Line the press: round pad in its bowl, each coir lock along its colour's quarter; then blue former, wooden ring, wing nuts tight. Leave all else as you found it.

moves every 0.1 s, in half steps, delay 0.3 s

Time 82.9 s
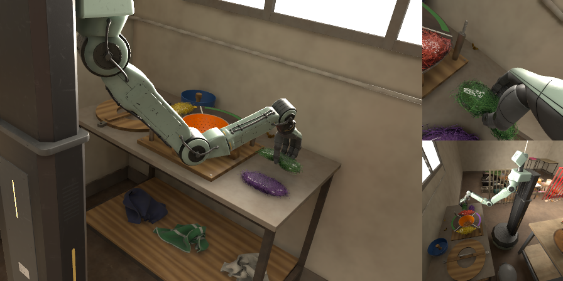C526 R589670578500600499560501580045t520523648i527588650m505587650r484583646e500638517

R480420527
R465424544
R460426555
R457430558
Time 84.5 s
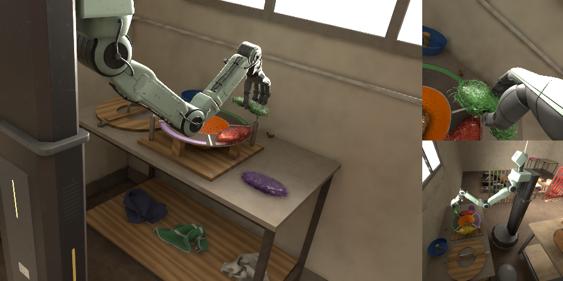C526 R555635623500600500560500580045t520523648i527588650m505587650r483583646e492627546

R444534573
R452546564
R468554543
R482554521
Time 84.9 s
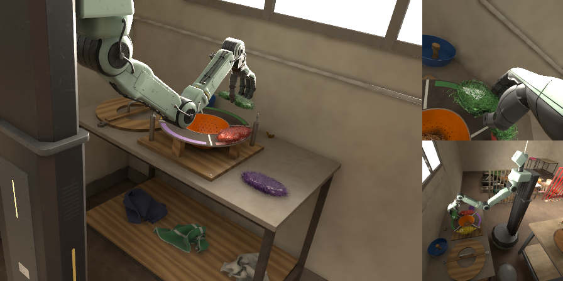C526 R542637641500600500560500580045t520523648i527588650m505587650r483583646e485625555

R492534507503500500500
R500510500
hold
hold
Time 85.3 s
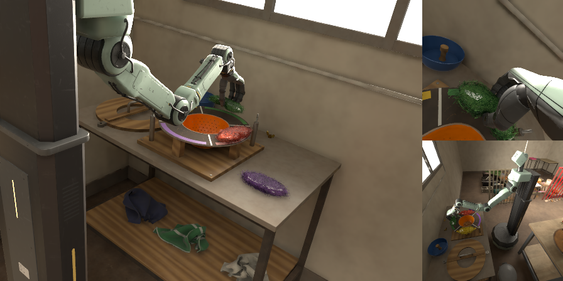C526 R534648652501600500560500580045t520523648i527588650m505587650r483583646e479626557

R501520498
R501538498
R501542498
R500530500
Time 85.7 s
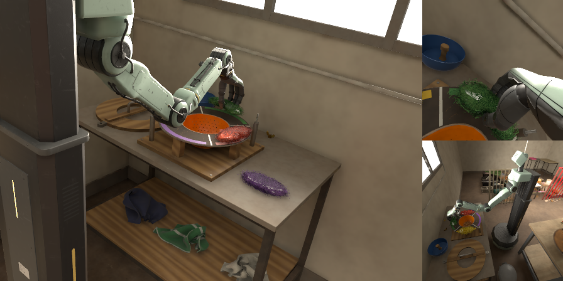C526 R534649652501600501560499580045t520523648i527588650m505587650r483583646e479627557

R500520500
R500514500
Rt500496501i500505501m500505501r500506500
Rt500487501i500514501m500515501r500516501
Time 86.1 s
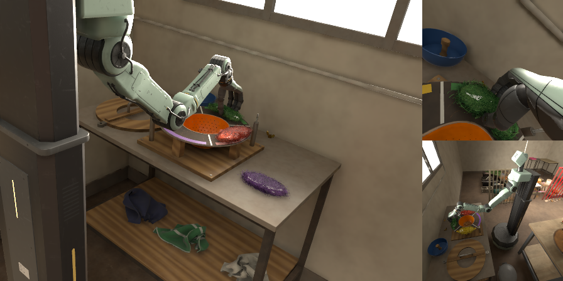C526 R534657652501600501560499580045t520523648i527588650m505587650r483583646e478629555

Rt500481500i500520500m500521500r500523500
Rt500483499i500517499m500517499r500520499
Ri500509499r500513499
Rt500496500
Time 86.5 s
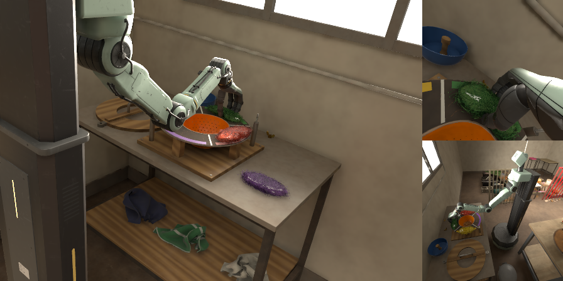C526 R534659652501600501560499580055t520519649i527593651m505593650r483589646e477630554

Rm500501500
hold
hold
hold
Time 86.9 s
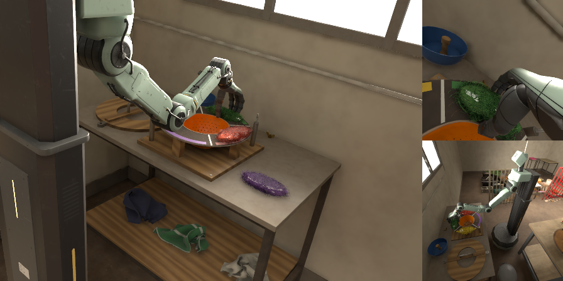C526 R534659652501600501560499580089t519502649i527609650m505609650r483610646e477630554

R501468498t500497500i500504500m500504500r500504500
R503436492t500496500i500505500m500505500r500505500
R513426470t500496500
R524436441
R533452422
R537462416
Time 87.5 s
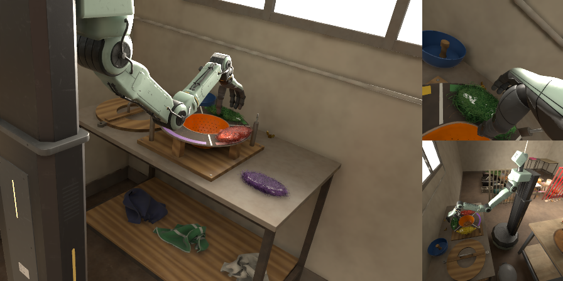C526 R534652651501600501560499580094t519500649i527613650m505613650r483613646e478628555

R538470411
R537476410496500502500
R538488409
R539502407
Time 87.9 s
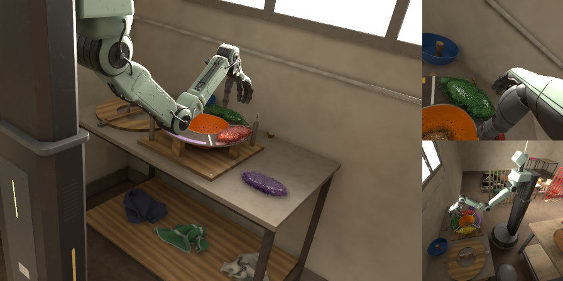C526 R541640635501600502560498580098t519497649i527614650m505614650r483615646e483631550

R539514407
R539520407
R538522409499502502500
R538524409
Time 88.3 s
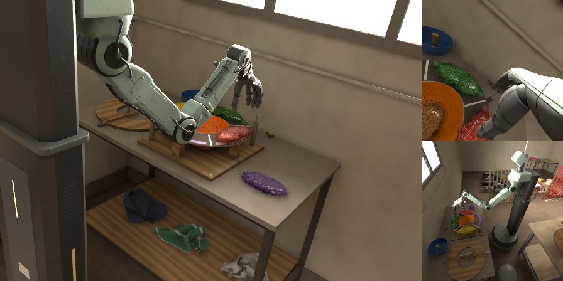C526 R549637615501600501560499580098t519497649i527614650m505614650r483615646e488635540

R538526411
R537528413497500500500
R536536415
R534546418
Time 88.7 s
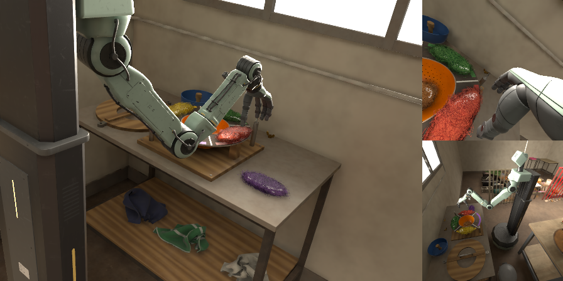C526 R557642595500600500561500579098t519497649i527614650m505614650r483615646e490641528

R532556424
R530564430
R529568434
R524570441
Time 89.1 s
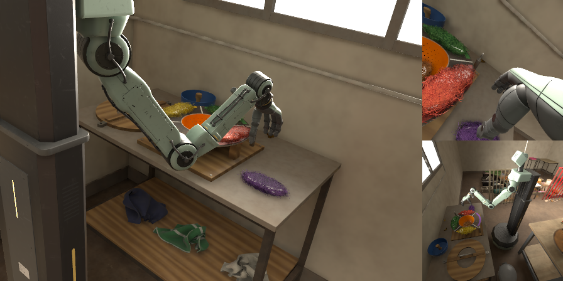C526 R565650576500600500561500579098t519497649i527614650m505614650r483615646e490645517

R517568458
R508558479
R503534492
hold
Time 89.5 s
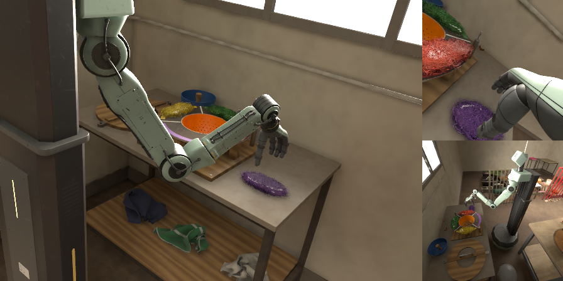C526 R571665561500600499561501579098t519497649i527614650m505614650r483615646e487650507

hold
R500500500499502502500
hold
R499498502500500500500
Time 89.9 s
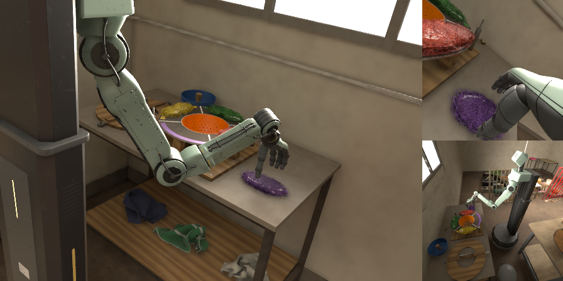C526 R572673558500600499561501579098t519497649i527614650m505614650r483615646e484652505

R497502500t500501500i500499500m500499500r500499500
R498526496t500504500
R498550493t500501500
R498556496
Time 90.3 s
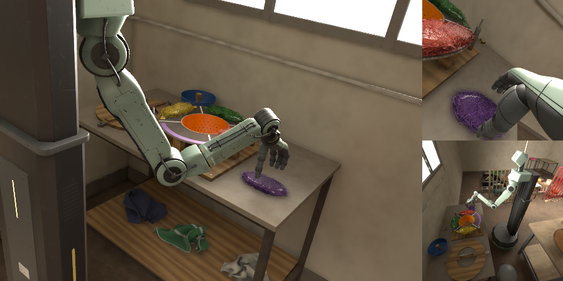C526 R572673558499600499561501579098t519497649i527614650m505614650r483615646e484652505

R500546497
R498534499
R500520500
R502508501
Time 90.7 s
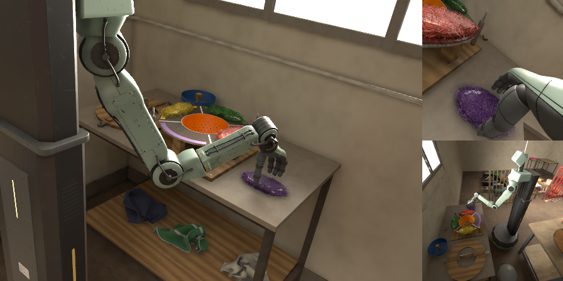C526 R572682557499600499561501579095t520499649i527613650m505614650r483614646e481653504

hold
hold
Rt500501500i500499500m500498500
Rt500505500i500496500m500494500r500496500
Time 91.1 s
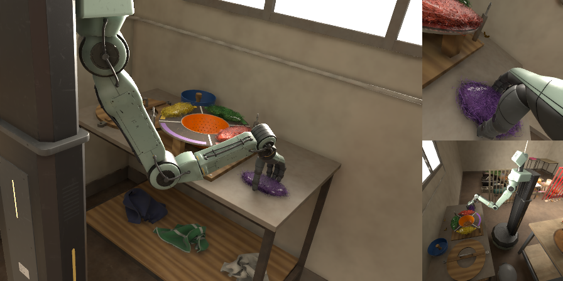C526 R572687557500600499561501579095t519499649i527613650m505613650r483614646e480654503

R498502499t500508500i500492500m500491500r500492500
Rt500510500i500490500m500489501r500490500
Rt500511500i500489500m500488501r500489500
R500502500t500501500i500501500m500499500r500494500
Rt500505500i500498500m500498500r500494500
Rt500510500i500495500m500497500r500495500
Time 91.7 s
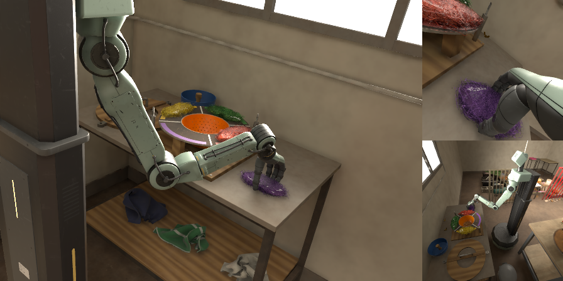C526 R572687557500600499561501579081t520506649i527606650m505606650r483607646e480654503

Rt500514499i500492499m500495499
Rt500512499i500492499m500495499r500497500
Rt500510499i500492500m500493500r500495500
Ri500493500m500494500r500493500
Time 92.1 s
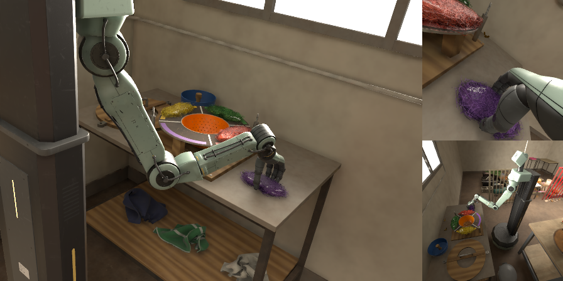C526 R572687557500600499561501579070t520513649i527602650m505602650r483599646e480654503

Rt500503500m500495500r500493500
Ri500495500m500496500r500494500
Rt500499500m500497500r500495499
Ri500497500m500497500
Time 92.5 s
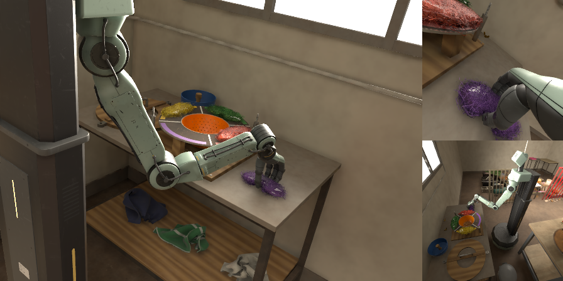C526 R572687557500600499561501579049t520525648i527594650m505594649r483593646e480654503

R500500500r500497500
R500496500
R500486500r500498500
R500476500
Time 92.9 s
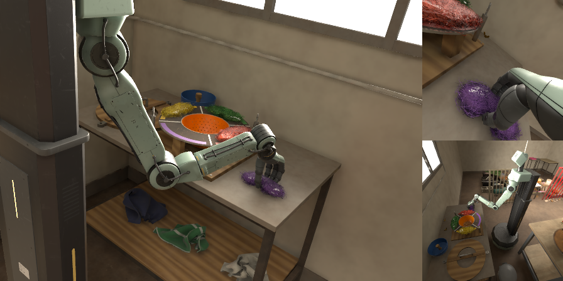C526 R572687557500600499561501579047t520524648i527591650m505590649r483587645e480654503

R499456502
R496434502
R484418508500500497500t499500500
R468412513
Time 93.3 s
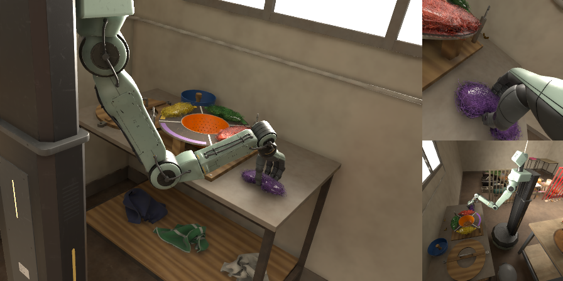C526 R571683557499600499561501579046t520524648i527590650m505589649r483585645e480654504

R459408519501500498500
R455410521501498498500
R446418522501498498500
R435430527501500498500
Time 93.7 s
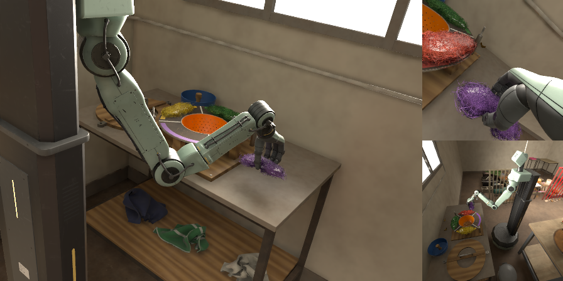C526 R567665559501600499561500579047t519523648i527590650m505589649r483585645e483652506

R423448533501500496500
R411466539
R406482540501498498500
R406492540501498498500
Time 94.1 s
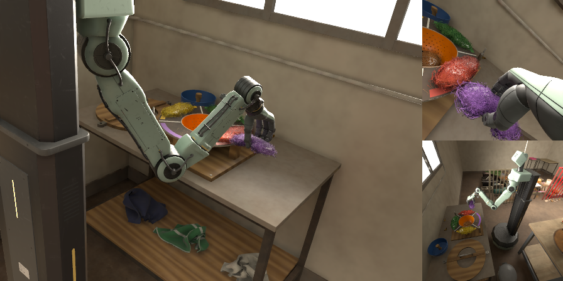C526 R554648564505600500561497579047t519523648i527590650m505589649r483585645e483651510

R406498540501500498500
R405500541501500498500
R405500541501498498500
R406498540501498498500
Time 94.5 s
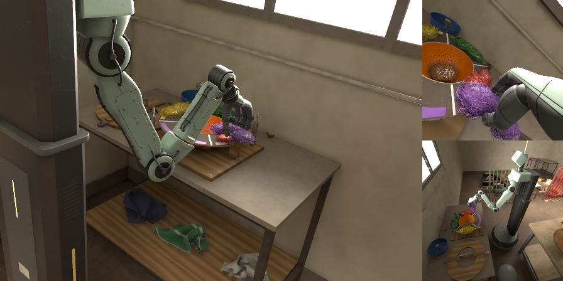C526 R534644573507600501560495579047t519523648i527590650m505589649r483585645e473655514

R406498540501500498500
R406498540502500497500
R406500540
R409500539501498498500
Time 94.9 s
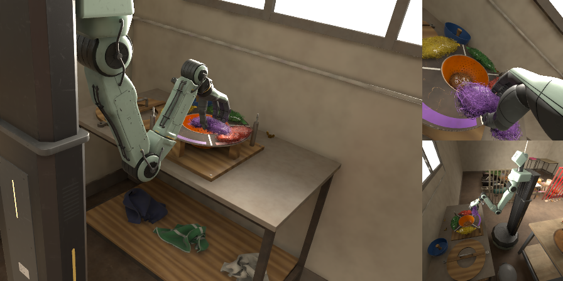C526 R513644582510599502560492580047t519523648i527590650m505589649r483585645e462658516

R430514530501498498500
R458532516
R482528507
R494512501
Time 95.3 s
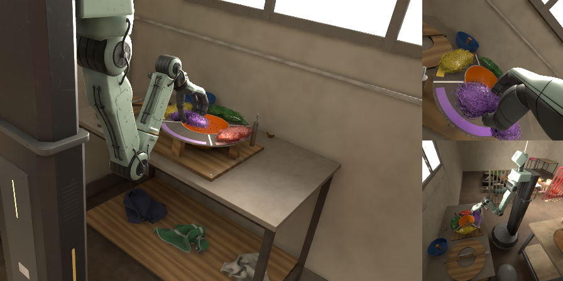C526 R493644591513599503559490580047t519523648i527590650m505589649r483585645e452659517

hold
R500500500500500500500
hold
hold
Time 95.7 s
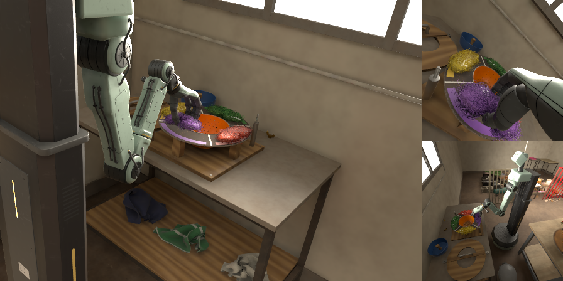C526 R489648593512599503559490580047t519523648i527590650m505589649r483585645e448661514

R503516500
R503536500
R501542498
R500532500
R500524500
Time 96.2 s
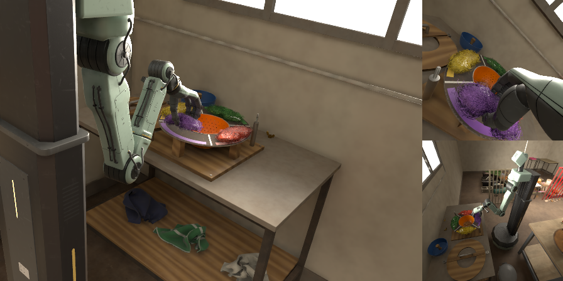C526 R489650593513599503559490580047t519523648i527590650m505589649r483585645e447661512

R500516500
Rt500497501i500503501m500503501r500503501
Rt500488501i500512501m500512501r500514501
R500500500t500481500i500518500m500519500r500521500
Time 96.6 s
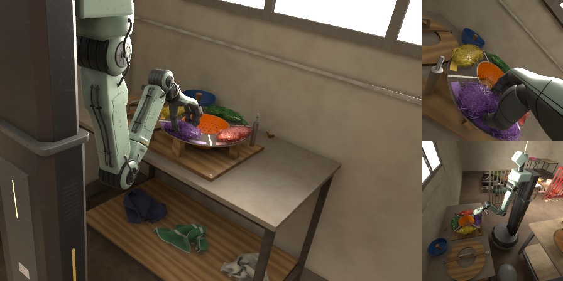C526 R489657593513599503559490580047t519523648i527590650m505589649r483585645e445663507

Rt500482499i500516499m500517499r501520499
Rt501485499r500513499
Rm500504500
Rt500498500r500502500
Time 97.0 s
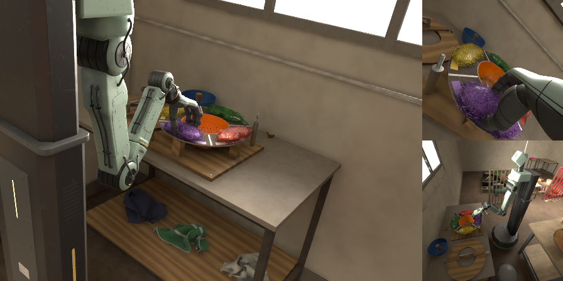C526 R489658593513599503559490580067t519514649i527600651m505600650r483598646e445663506

Rt500502500
hold
hold
hold
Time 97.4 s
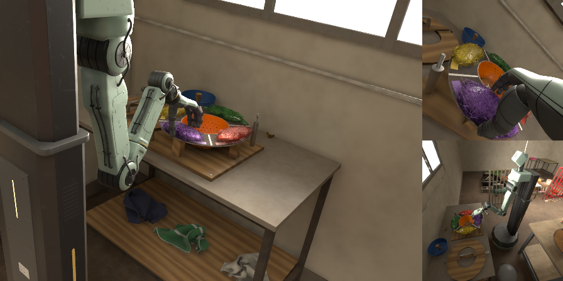C526 R489658593513599503559490580089t520501648i527610650m505610650r484610646e445663506

R501466498
R508436493
R529432477501504498500
R551442458503510500500t500504500i500497500m500498500r500499500
R565454446503512500500t500507500i500494500m500495500r500495500
R571462441503514500500t500510500i500491500m500491500r500492500
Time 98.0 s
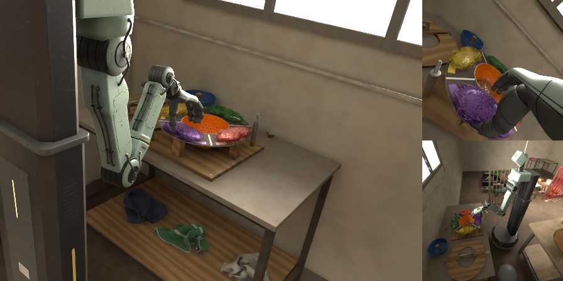C526 R490651592513599504559489580088t520502648i527610650m505610650r484610646e447662511

R572466439503514500500t500511500i500489500m500490500r500489500
R572466439501514498500t500510500i500489500m500489500r500489500
R572466439504514495500t500504500i500495500m500495500r500495500
R571466438506512495500t500503500i500496500m500495500r500495500
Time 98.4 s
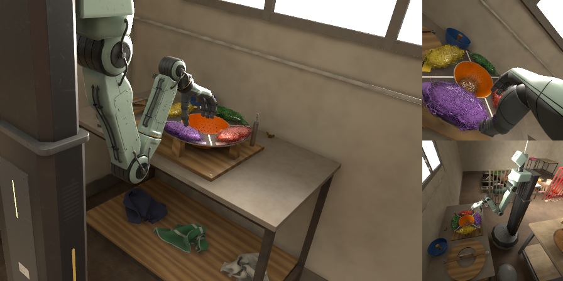C526 R503640581513599505566487574077t520509648i527604650m505605650r484606645e454660514

R571466438506512492500t500499500i500499500m500499500
R570466440506514492500t499500500
R571466441506514492500t499501500m500498500
R571468441505514494500t500501500i500499500m500499500
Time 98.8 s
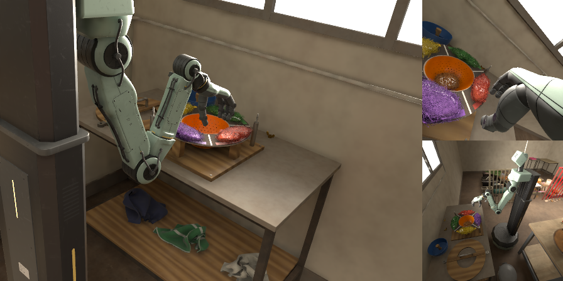C526 R519633567516598508572483567059t520517648i527595650m505596650r484596646e464658513

R572466439504514495500t500501500
R571466438504514495500i501500500
R571466441504514495500t500501500i500499500m500499500
R571466441502514497500i500500501
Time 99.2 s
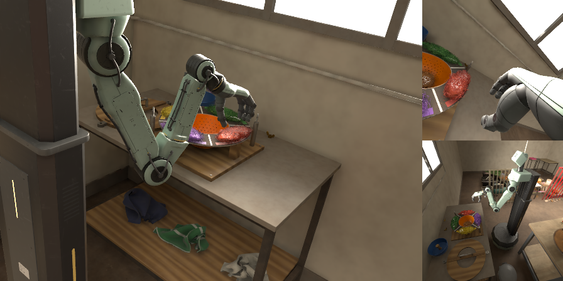C526 R535625554522597510578476558057t519517648i527594650m505594650r484594646e473656510

R571466441501514498500t500502500i500499500
R572466439501514498500t500501500i500501500
R571466441503514500500
R567470443502514501500i500501500
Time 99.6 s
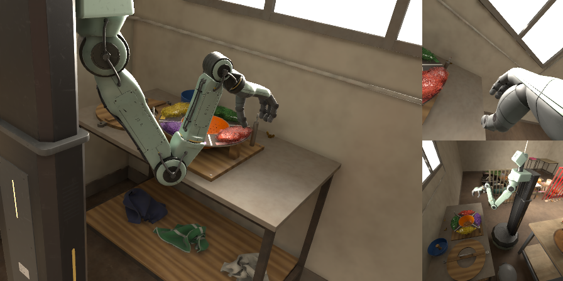C526 R551618540525596511583473549056t519518648i527593650m505593650r484594646e486651505

R551496458498510506500
R532520477496506509500
R514518491
hold
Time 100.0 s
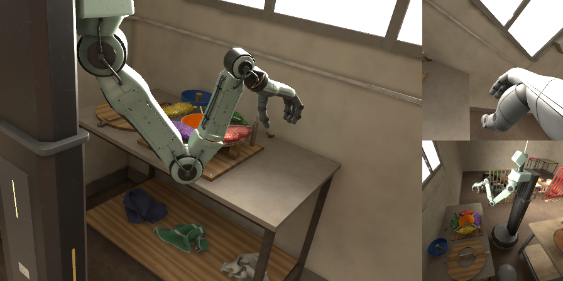C526 R567610527526596510588473540055t519519648i527593650m505593650r484594646e498644500

hold
hold
hold
B503500500
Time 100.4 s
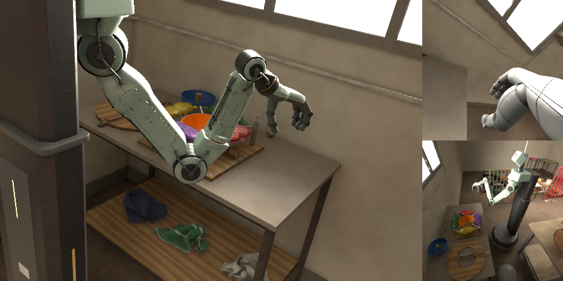C526 R571613523522597507590477538055t519519648i527593650m505593650r484594646e500643498

B513500500
B527500500
B539500500
B547500500
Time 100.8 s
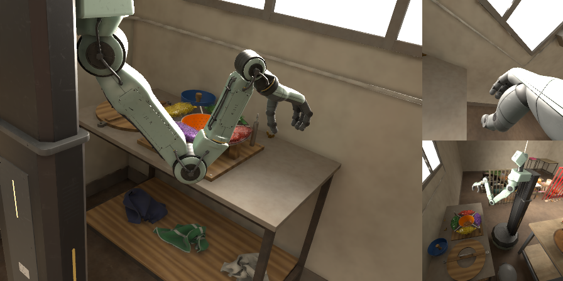C526 R571613524522597507590477538055t519519648i527593650m505593650r484594646e500643499

B549500499
R498500499 B547500499
B540500499
B529500500
